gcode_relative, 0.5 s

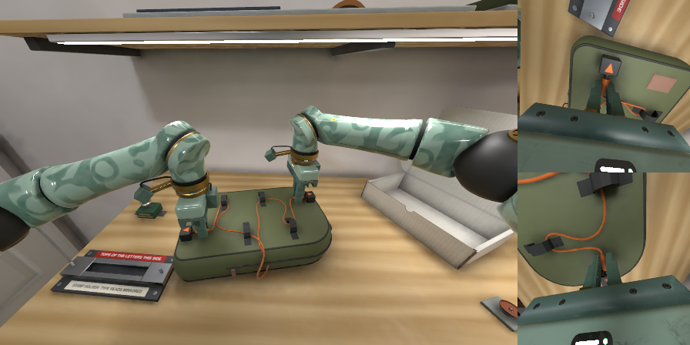R 615 -114 924, 0 0 -100, 99 14 0, 11. L 495 132 924, 0 0 -100, 99 14 0, 11. Base. Head 0 32. Camera 219 0 1256, 85 0 -53, 0 -100 0

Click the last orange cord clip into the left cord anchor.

T1 G91 G1 X1.9 Y-11.8 Z0.7 A0.0 B0.0 C0.0 S0.0
T2 G91 G1 X-1.4 Y12.0 Z-0.2 A0.0 B0.0 C0.0 S0.0
